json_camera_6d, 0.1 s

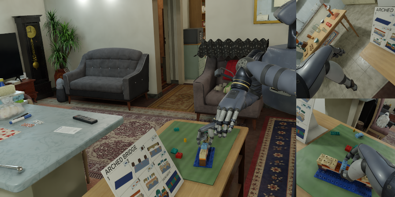R 302 255 1530, -11 99 -8, -95 -8 29, 15, tips 15 26 124, 15 66 125, 7 45 63, -10 43 55, -22 42 50. L 274 101 987, 6 96 29, 70 -25 67, 96, tips 15 12 123, 21 -106 124, 4 -106 125, -13 -107 122, -28 -104 102. Base. Camera 792, -6 -96 -29
{"right": {"position": [0.302, 0.255, 1.530], "rotation": [-0.276, -0.109, -0.955, -0.955, -0.081, 0.285], "gripper": 0.015, "thumb": [0.015, 0.026, 0.124], "index": [0.015, 0.066, 0.125], "middle": [0.007, 0.045, 0.063], "ring": [-0.010, 0.043, 0.055], "little": [-0.022, 0.042, 0.050]}, "left": {"position": [0.274, 0.101, 0.987], "rotation": [-0.710, -0.161, 0.686, 0.702, -0.247, 0.668], "gripper": 0.096, "thumb": [0.015, 0.012, 0.123], "index": [0.021, -0.106, 0.124], "middle": [0.004, -0.106, 0.125], "ring": [-0.013, -0.107, 0.122], "little": [-0.028, -0.104, 0.102]}, "base": [0.000, 0.000, 0.000]}

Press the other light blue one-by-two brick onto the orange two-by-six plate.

{"right": {"position": [0.302, 0.259, 1.531], "rotation": [-0.283, -0.092, -0.955, -0.953, -0.082, 0.291], "gripper": 0.000, "thumb": [0.017, 0.046, 0.118], "index": [0.018, 0.046, 0.119], "middle": [0.007, 0.045, 0.063], "ring": [-0.010, 0.043, 0.056], "little": [-0.021, 0.042, 0.050]}, "left": {"position": [0.273, 0.101, 0.987], "rotation": [-0.710, -0.160, 0.686, 0.702, -0.248, 0.668], "gripper": 0.096, "thumb": [0.015, 0.012, 0.123], "index": [0.021, -0.106, 0.124], "middle": [0.004, -0.106, 0.125], "ring": [-0.013, -0.107, 0.122], "little": [-0.028, -0.104, 0.102]}, "base": [0.000, 0.000, 0.000]}
